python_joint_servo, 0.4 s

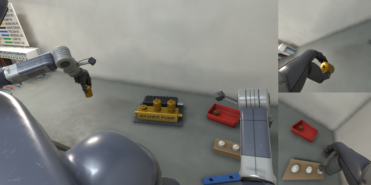R joints 52 59 -56 83 35 -81 24, 597 -360 92, 0 0 -100, 97 -24 0, 30, tips 15 24 125, 24 69 125, 6 70 126, -10 40 66, -21 39 60. L joints 70 94 -80 108 62 -87 72, 490 349 178, 0 -1 -100, -82 -57 0, 30, tips 16 -25 124, 24 -70 125, 7 -70 125, -10 -43 56, -22 -41 51. Torso joints 588. Base. Camera -1 -334 594, 69 51 -51, 54 -84 -11
right.servo_j([0.909, 1.025, -0.970, 1.448, 0.612, -1.406, 0.419])
right.gripper.move(0.030)
right.move_thumb(0.015, 0.024, 0.125)
right.move_index(0.024, 0.069, 0.125)
right.move_middle(0.006, 0.070, 0.126)
right.move_ring(-0.010, 0.040, 0.066)
right.move_little(-0.021, 0.039, 0.060)
left.servo_j([1.222, 1.637, -1.395, 1.878, 1.076, -1.510, 1.251])
left.gripper.move(0.030)
left.move_thumb(0.016, -0.025, 0.124)
left.move_index(0.024, -0.070, 0.125)
left.move_middle(0.007, -0.070, 0.125)
left.move_ring(-0.010, -0.043, 0.056)
left.move_little(-0.022, -0.041, 0.051)
torso.move(0.588)
base.move(0.000, 0.000, 0.000)

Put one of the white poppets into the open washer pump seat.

right.servo_j([1.022, 0.973, -0.999, 1.519, 0.617, -1.400, 0.386])
right.move_index(0.024, 0.069, 0.126)
left.servo_j([1.220, 1.637, -1.395, 1.876, 1.075, -1.510, 1.251])
left.gripper.move(0.016)
left.move_thumb(0.017, -0.040, 0.121)
left.move_index(0.023, -0.062, 0.123)
left.move_middle(0.007, -0.064, 0.123)
left.move_little(-0.021, -0.041, 0.051)
